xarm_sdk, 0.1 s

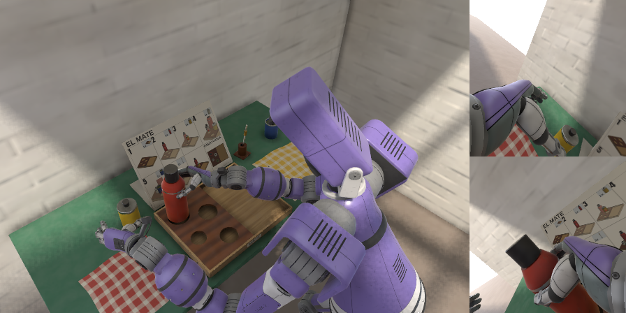R 604 75 200, 38 88 -29, 92 -39 4, 73, tips 14 4 124, 20 92 125, 3 92 125, -14 91 121. L 611 301 231, 61 -62 -49, -71 -70 0, 96, tips 15 11 123, 21 -105 124, 4 -105 125, -13 -106 122. Base. Camera -73 646 1154, 43 -59 -68, -81 -59 0
right.set_servo_cartesian([603.9, 74.8, 199.8, 172.9, -73.3, 74.1])
right.set_gripper_position(650)
right.move_thumb(14.1, 3.9, 124.2)
right.move_index(19.8, 92.4, 125.4)
right.move_middle(2.8, 92.2, 125.2)
right.move_ring(-13.5, 91.4, 121.3)
left.set_servo_cartesian([611.0, 301.1, 231.4, 179.6, -60.5, -45.1])
left.set_gripper_position(850)
left.move_thumb(15.1, 11.1, 123.1)
left.move_index(21.1, -105.3, 124.3)
left.move_middle(3.9, -105.3, 125.3)
left.move_ring(-12.5, -105.9, 121.6)
base.move(0.0, 0.0, 0.0)

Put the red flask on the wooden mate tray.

right.set_servo_cartesian([603.9, 74.2, 202.3, 172.6, -73.3, 74.4])
right.set_gripper_position(518)
right.move_thumb(20.2, 43.9, 117.8)
right.move_index(21.2, 69.5, 125.1)
right.move_middle(4.0, 80.6, 124.3)
right.move_ring(-13.1, 84.5, 121.4)
left.set_servo_cartesian([610.6, 301.1, 231.9, 179.7, -60.6, -45.2])
left.move_thumb(15.0, 11.0, 123.1)
left.move_index(21.1, -104.6, 124.2)
left.move_middle(3.9, -105.2, 125.3)
base.move(-0.1, -0.2, 0.0)
